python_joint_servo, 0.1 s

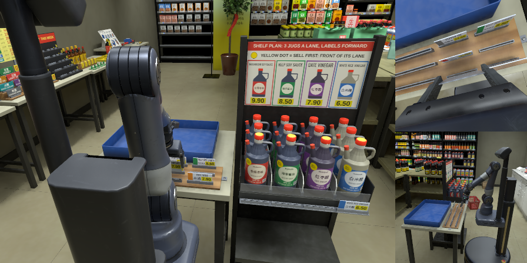R joints -10 -3 129 -7 32 15, 345 39 92, 37 1 -93, 0 -100 -1, 95. Torso joints 407. Base. Camera -480 -220 642, 89 16 -44, 16 -99 -2
arm.servo_j([-0.182, -0.046, 2.258, -0.116, 0.556, 0.269])
arm.gripper.move(0.095)
torso.move(0.407)
base.move(0.000, 0.000, 0.000)

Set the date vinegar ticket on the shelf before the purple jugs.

arm.servo_j([-0.016, -0.166, 2.216, -0.008, 0.716, 0.021])
arm.gripper.move(0.092)
